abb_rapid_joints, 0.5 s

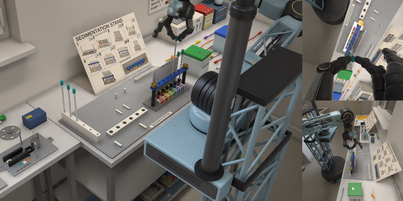R joints 98 75 106 117 -69 95 2, 483 -338 1121, 4 3 -100, 94 35 4, 7, tips 0 -15 175, 30 94 177, 0 15 177, -30 94 177. Torso joints 544. Camera -419 969 1952, 49 -63 -60, -76 -65 6
MoveAbsJ [97.7,75.4,106.5,116.6,-68.9,95.1,2.1], vmax, fine, tool0;
g_MoveTo 6.8;
Set_thumb [0.0,-15.2,175.1];
Set_index [30.3,94.3,176.7];
Set_middle [0.0,14.9,177.2];
Set_ring [-30.3,94.3,176.7];
Set_torso [544.3];

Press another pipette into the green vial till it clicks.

MoveAbsJ [97.7,75.6,105.9,116.8,-69.4,94.6,2.1], vmax, fine, tool0;
g_MoveTo 0.0;
Set_thumb [0.0,-5.0,170.9];
Set_index [30.3,94.2,176.8];
Set_middle [0.0,-0.2,171.0];
